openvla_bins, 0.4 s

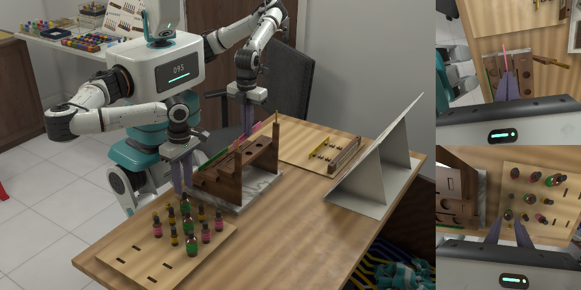R -104 126 1379, 3 86 51, -60 42 -68, 34. L 101 -46 1547, 5 85 53, 80 28 -53, 2. Base. Camera 922, -3 -86 -51

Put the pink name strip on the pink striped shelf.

128 128 128 128 128 128 69 80 161 115 128 128 128 0 128 128 128
